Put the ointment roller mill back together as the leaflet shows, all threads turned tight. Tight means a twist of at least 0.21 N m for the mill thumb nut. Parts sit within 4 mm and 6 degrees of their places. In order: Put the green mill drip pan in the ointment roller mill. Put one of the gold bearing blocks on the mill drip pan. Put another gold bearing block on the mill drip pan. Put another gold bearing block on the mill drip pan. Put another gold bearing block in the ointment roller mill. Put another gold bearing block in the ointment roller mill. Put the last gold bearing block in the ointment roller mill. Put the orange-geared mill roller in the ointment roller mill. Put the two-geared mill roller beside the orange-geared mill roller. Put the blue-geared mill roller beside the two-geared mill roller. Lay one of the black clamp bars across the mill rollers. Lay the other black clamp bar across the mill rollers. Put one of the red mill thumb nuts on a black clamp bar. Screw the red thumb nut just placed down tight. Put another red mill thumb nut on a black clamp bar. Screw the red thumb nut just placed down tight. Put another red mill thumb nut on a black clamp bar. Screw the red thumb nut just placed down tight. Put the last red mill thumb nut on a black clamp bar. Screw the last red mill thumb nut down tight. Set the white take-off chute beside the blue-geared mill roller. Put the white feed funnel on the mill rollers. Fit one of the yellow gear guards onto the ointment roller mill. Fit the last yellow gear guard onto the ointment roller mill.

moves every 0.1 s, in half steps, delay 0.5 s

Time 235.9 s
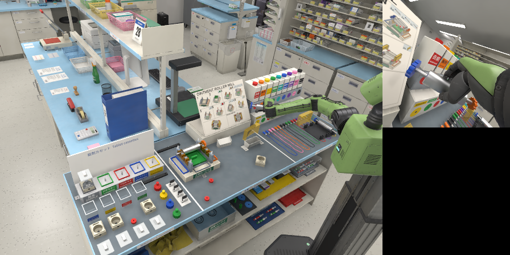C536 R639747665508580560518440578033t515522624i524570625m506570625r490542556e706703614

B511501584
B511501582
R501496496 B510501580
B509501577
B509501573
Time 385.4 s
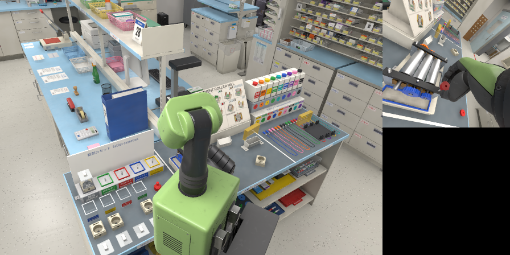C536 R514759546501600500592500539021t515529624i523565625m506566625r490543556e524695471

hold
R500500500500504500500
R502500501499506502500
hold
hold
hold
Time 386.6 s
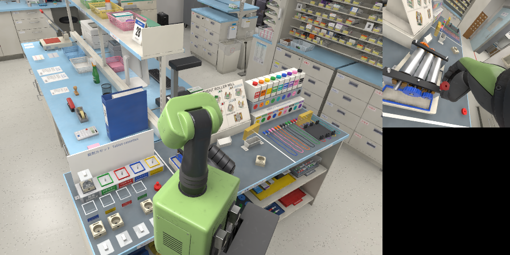C536 R514760547500600499593501537021t515529624i523565625m506566625r490543556e523695472

hold
hold
hold
Rt499506499
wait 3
R501500498
hold
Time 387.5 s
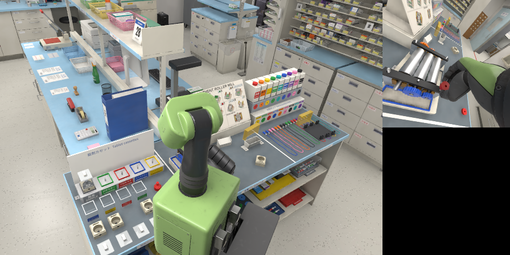C536 R514760547500600499593501537021t516529624i523565625m506566625r490543556e523695472

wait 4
R500502500
R500508500e503512499
R499514497e503518499
Re503514499
R500502500
Rt501508498i500496499m499496499
Rt501509498
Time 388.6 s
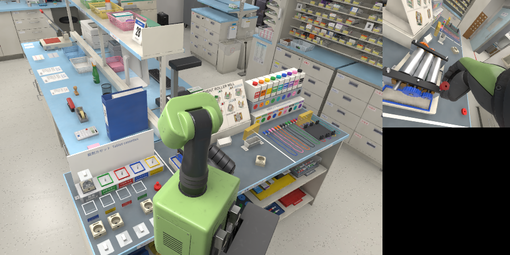C536 R515760546500600499593500537021t515529624i523565625m506566625r490543556e523695472

Rt501510497
Ri499496499m500496499
R500508500i499495499m500495499e503510499
R500516500e503518499
R501520498e503520499
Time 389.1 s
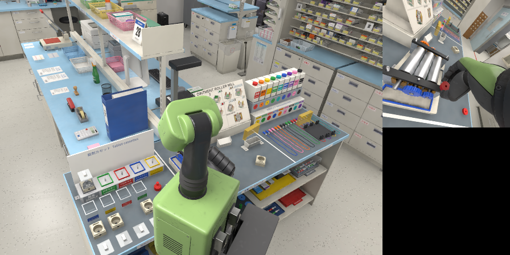C536 R515762546500600500593500537021t515529624i523564625m506565624r490543556e523697472

Re501512498
R502506501500500500500t501506499m500498499r499501499
Rt501506499
Rt501507499
Rt501508498i500497499m500498500
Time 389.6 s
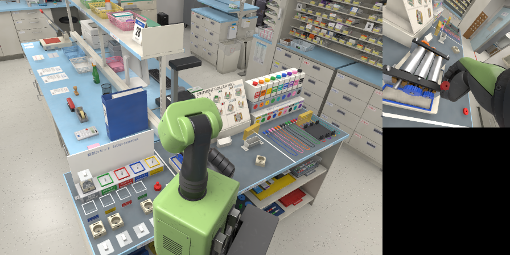C536 R514763546500600500593500537020t515530624i524564625m506565625r490543556e523698472

Rt500506499i500498500
Rt500502500i500499500m500499500
Rt500499500i500501500m500501500
Rt500498500i500503500m500503500
Rt500497500i500504500m500504500
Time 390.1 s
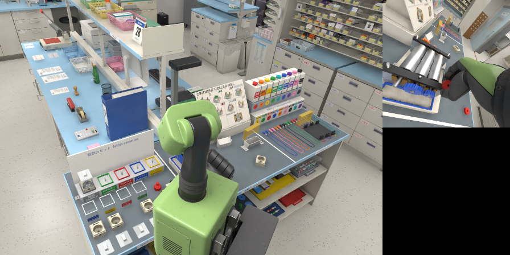C536 R514765546500600500593500537015t515532624i523561624m506562624r489544555e523699472

Rt500496500i500505500m500505500
Rt500493500i500507501m500507501r500498504
Ri500507501r500499505
Rm501504501r501497507
Rt500498500r501498507
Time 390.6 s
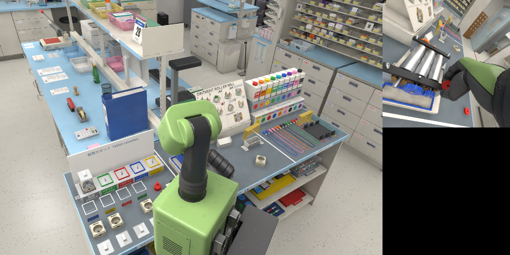C536 R515765546500600500593500537019t515529624i523562624m506564624r489544555e524699472

R501500503i500501500r501499505
R512498521501498503500i500501500m500501500r500500503
R526496539503498504500
R533496538
R535498521
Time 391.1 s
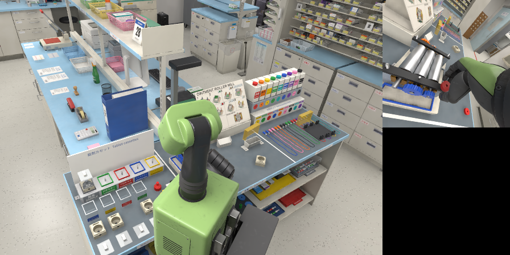C536 R515765546500600500593500537033t515523624i523571625m506571625r489542560e524699472

R536498499496504494500
R534498480494506489500t499506500
R521498465495504487500t496506500
R505500456495502487500t491505500
R484502459t488499500
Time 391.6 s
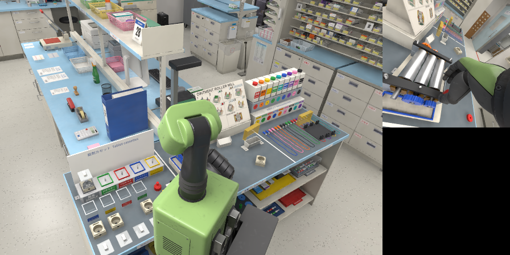C536 R518764552498600501592502538040t515517625i524572625m506572625r490541565e522695475

R466504473500498500500t489492500
R460504497504496506500t493489501
R464504516505496509500t498487501
R477504531504496511500t503487502
R495502540504496511500t509491502
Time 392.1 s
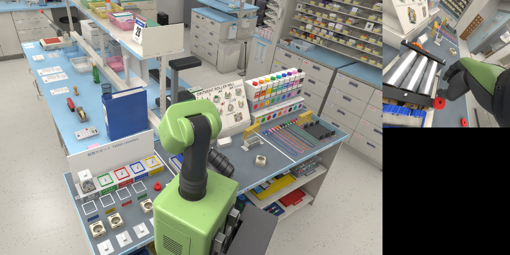C536 R525764549505600498594496535027t521530624i524572625m506572625r490541565e526697473

R515500534t512498501
R530500521502500501500t511504501
R536500499498502495500t507507500
R534498480494506489500t503508500
R521498466495506487500t499510499
